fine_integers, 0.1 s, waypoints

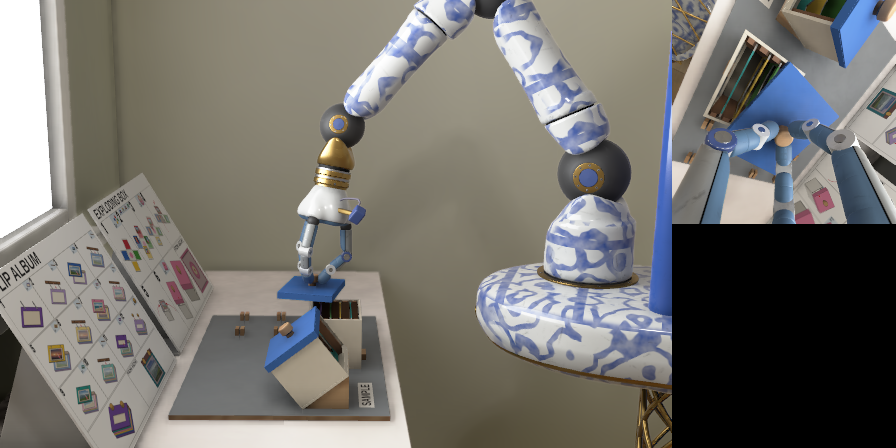R 492 126 148, 13 21 -97, 91 37 20, 14, tips 0 -15 146, 12 7 146, -14 8 146. Base. Camera -2 1423 528, 32 -92 -21, -94 -33 1
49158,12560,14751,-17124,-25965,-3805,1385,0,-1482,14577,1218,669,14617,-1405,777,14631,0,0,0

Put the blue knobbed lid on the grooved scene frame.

46516,11631,14551,-14699,-27168,-3659,0,0,-169,13877,-782,-231,13417,571,-355,13427,36,-4,0
